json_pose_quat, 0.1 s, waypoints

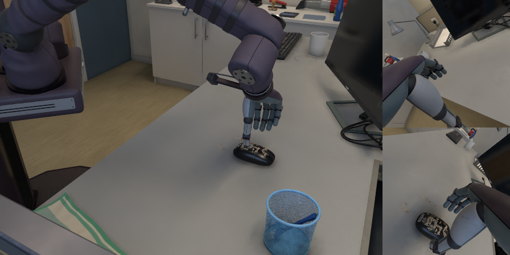R 592 -516 73, 0 0 -100, 68 73 0, 75, tips 15 -4 140, 21 86 141, 4 86 141, -12 88 136, -27 90 121. L 608 -60 280, 0 0 -100, -100 0 0, 114, tips 15 24 137, 21 -109 141, 4 -109 141, -13 -110 136, -28 -111 118. Camera 250 -1169 510, 23 83 -50, 96 -27 0
{"right": {"position": [0.592, -0.516, 0.073], "rotation": [0.001, 0.367, 0.930, 0.001], "gripper": 0.075, "thumb": [0.015, -0.004, 0.140], "index": [0.021, 0.086, 0.141], "middle": [0.004, 0.086, 0.141], "ring": [-0.012, 0.088, 0.136], "little": [-0.027, 0.090, 0.121]}, "left": {"position": [0.608, -0.060, 0.280], "rotation": [0.000, -0.707, 0.707, 0.001], "gripper": 0.114, "thumb": [0.015, 0.024, 0.137], "index": [0.021, -0.109, 0.141], "middle": [0.004, -0.109, 0.141], "ring": [-0.013, -0.110, 0.136], "little": [-0.028, -0.111, 0.118]}}

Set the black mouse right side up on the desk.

{"right": {"position": [0.592, -0.516, 0.021], "rotation": [0.001, 0.373, 0.928, 0.001], "gripper": 0.074, "thumb": [0.015, -0.003, 0.140], "index": [0.021, 0.087, 0.141], "middle": [0.004, 0.087, 0.140]}, "left": {"position": [0.607, -0.060, 0.279], "rotation": [0.000, -0.707, 0.707, 0.000]}}
